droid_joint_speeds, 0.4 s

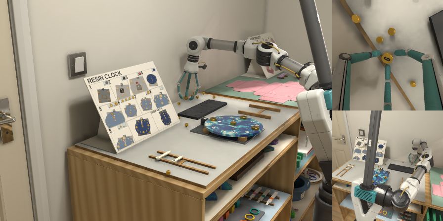R joints 129 20 -114 38 -68 84 71, 862 -174 859, 17 1 -98, -56 82 -9, 40, tips 0 -26 200, 23 13 200, -23 13 200. Torso joints 122. Base. Camera -316 1467 1418, 60 -74 -30, -78 -63 0

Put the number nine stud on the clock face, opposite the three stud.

[0.00, 0.00, 0.00, 0.00, 0.00, 0.00, 0.00, 0.85, 0.000, 0.023, 0.000, -0.016, -0.008, 0.000, 0.016, -0.009, 0.000, 0.000, 0.000, 0.000, 0.000]
